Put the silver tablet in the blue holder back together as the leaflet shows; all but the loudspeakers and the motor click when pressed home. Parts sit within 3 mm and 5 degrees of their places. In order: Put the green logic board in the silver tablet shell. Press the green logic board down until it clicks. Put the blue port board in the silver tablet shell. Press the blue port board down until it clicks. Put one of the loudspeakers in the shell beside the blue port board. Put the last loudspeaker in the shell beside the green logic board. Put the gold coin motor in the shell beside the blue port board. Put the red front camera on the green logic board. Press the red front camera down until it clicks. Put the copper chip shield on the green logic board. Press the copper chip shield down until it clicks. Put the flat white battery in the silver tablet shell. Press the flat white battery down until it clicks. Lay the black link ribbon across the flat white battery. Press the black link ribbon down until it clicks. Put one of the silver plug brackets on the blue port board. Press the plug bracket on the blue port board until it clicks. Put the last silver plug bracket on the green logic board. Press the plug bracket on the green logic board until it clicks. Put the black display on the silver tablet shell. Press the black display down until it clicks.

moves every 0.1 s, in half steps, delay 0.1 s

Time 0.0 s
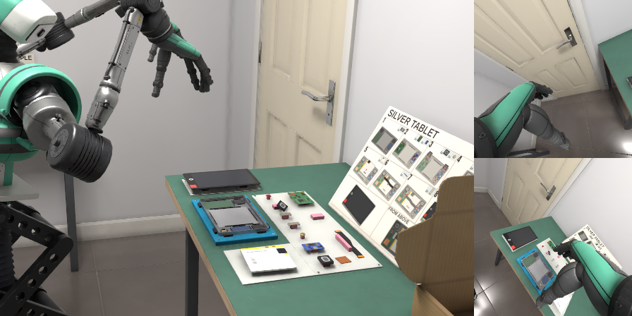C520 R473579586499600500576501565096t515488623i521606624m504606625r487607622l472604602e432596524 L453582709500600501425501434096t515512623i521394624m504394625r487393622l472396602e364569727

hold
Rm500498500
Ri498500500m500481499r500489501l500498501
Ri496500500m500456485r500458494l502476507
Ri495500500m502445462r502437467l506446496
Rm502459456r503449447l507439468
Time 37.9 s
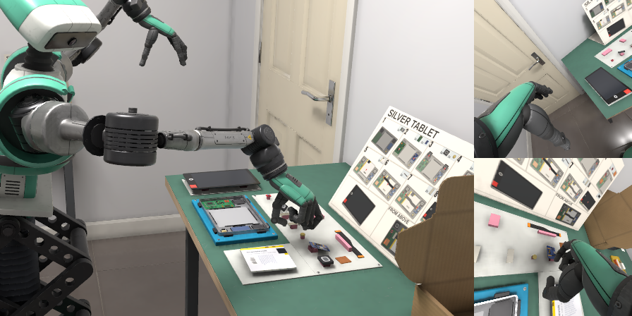C520 R540651559493600493596505474020t517522606i517571608m506544574r490540566l479539560e460584512 L453582685500600500405500470096t515512623i521394624m504394625r487393622l472396602e383579734

R512500496494538504500
R512500496494536504500
R515500495492536503500
R515502495492538503500
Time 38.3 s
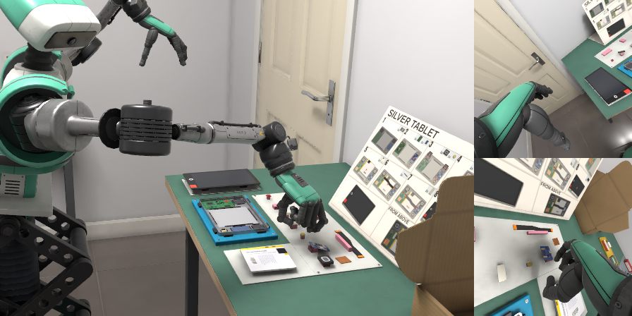C520 R543651558489599491584505446019t517523606i517571607m506544574r490540566l479539560e465583520 L453582685500600500405500470096t515512623i521394624m504394625r487393622l472396602e383579734

R517502494492538503500
R520500493495536502500
R520500493495536502500e522502557
R518502492494536504500
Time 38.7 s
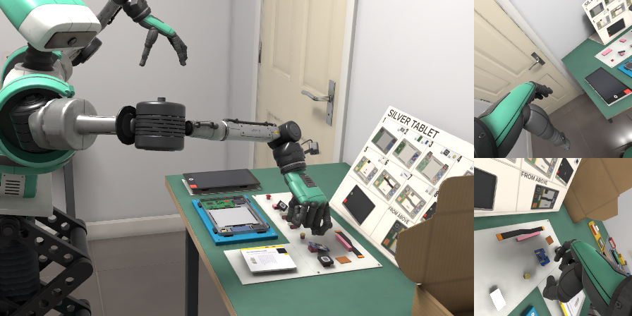C520 R547651557484598490567503426019t517523606i517571607m506544574r490540566l479539560e470584530 L453582686500600500405500470096t515512623i521394624m504394625r487393622l472396602e383579734

R516502493492536503500
R513502494492538503500
R510502496493538501500
R509504495493536501500
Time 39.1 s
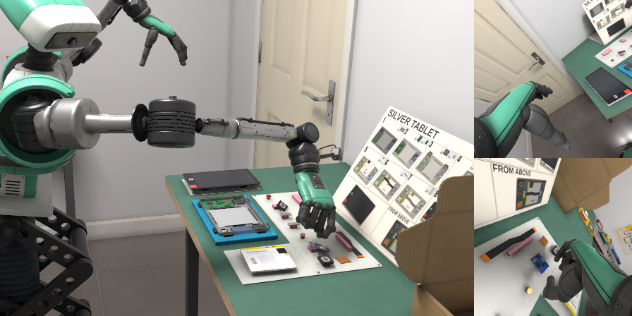C520 R550652555479597490545501411019t517523606i517571607m506544574r490540566l479539560e474586543 L453582686500600500405500470096t515512623i521394624m504394625r487393622l472396602e383579734

R508504497495532502500
R505504498494530504500
R501504498495524502500
R498502499496514500500
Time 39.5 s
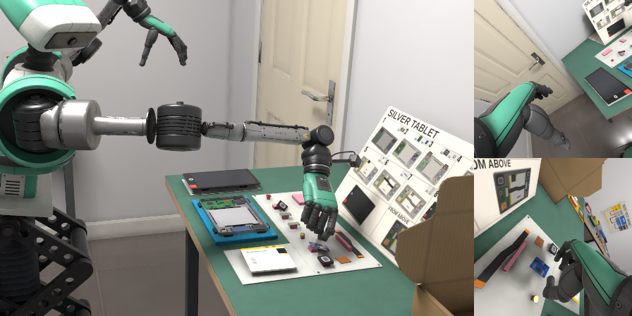C520 R551652555475596492523498403019t517523606i517571607m506544574r490540566l479539560e476594559 L453582685500600501405500470096t515512623i521394624m504394625r487393622l472396602e383579734

R499500497498506499500e494520543
R499500497
hold
hold
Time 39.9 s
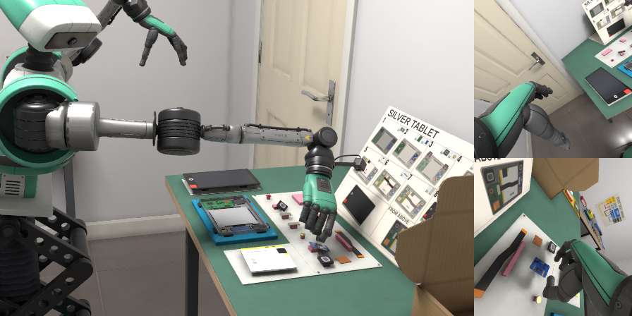C520 R551653555474596492516496401019t517523606i517571607m506544574r490540566l479539560e475599569 L453582686500600500405500470096t515512623i521394624m504394625r487393622l472396602e383579734

hold
hold
R498500499
R497502501500502500500
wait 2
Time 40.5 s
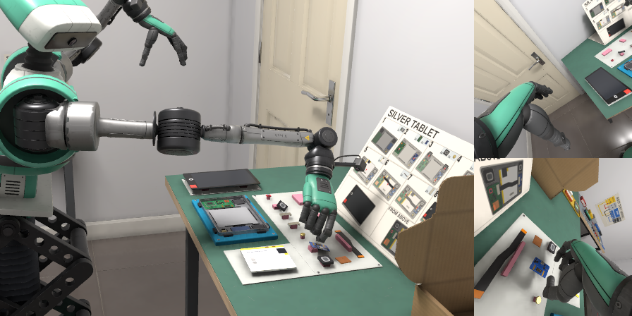C520 R551653555474596492516496401019t517523606i517571607m506544574r490540566l479539560e475599569 L453582686500600500405500470096t515512623i521394624m504394625r487393622l472396602e383579734

hold
R498494499e503492488
R498486499e503486482
R501476498e504480480
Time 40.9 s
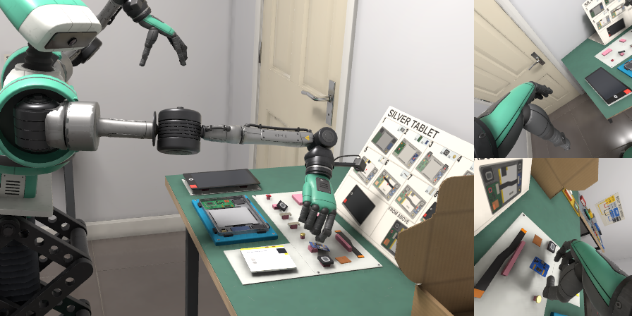C520 R551652555474596492516496401019t517523606i517571607m506544574r490540566l479539560e475598568 L453582686500600500405500470096t515512623i521394624m504394625r487393622l472396602e383579734

R500472500e503480486
R501476498
R500482500
R497492501
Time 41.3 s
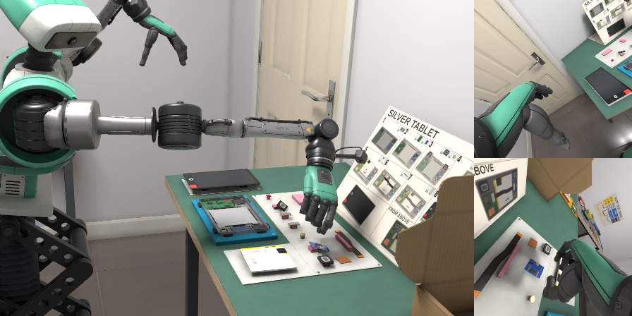C520 R551648555474596492516496401019t517523606i517571607m506544574r490540566l479539560e476595566 L453582686500600500405500470096t515512623i521394624m504394625r487393622l472396602e383579734

hold
hold
hold
R503500499502492501500t499494500i499506500
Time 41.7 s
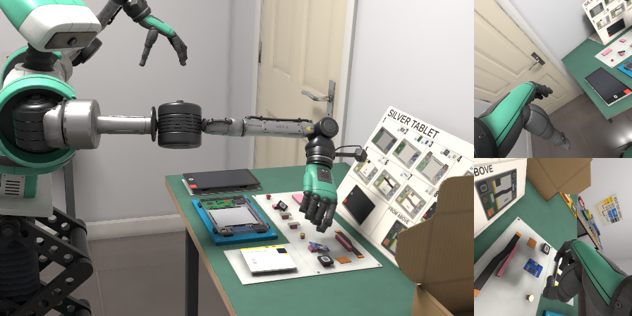C520 R551647555474596492516496401019t517523606i517571607m506544574r490540566l479539560e476594565 L453582685500600500405500470096t515512623i521394624m504394625r487393622l472396602e383579734

R503500499504484500500t499493500
R503500499506474500500i499505500
R500502500508466501500
R502504501510462502500
